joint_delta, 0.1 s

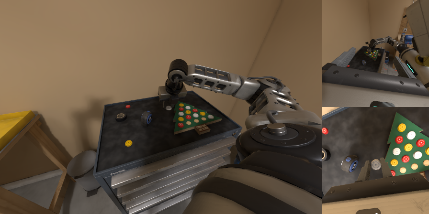R joints 56 81 -46 123 -111 92 68, 410 -387 107, 36 -20 -91, -50 -87 0, 29. L joints 82 38 -21 99 -50 79 -30, 352 99 470, -9 -98 -18, -96 13 -25, 110. Torso joints 470. Base. Head -42 34. Camera 105 -60 402, 61 -55 -56, -67 -74 0

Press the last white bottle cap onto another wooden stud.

R453648488564541404541471 B500500500
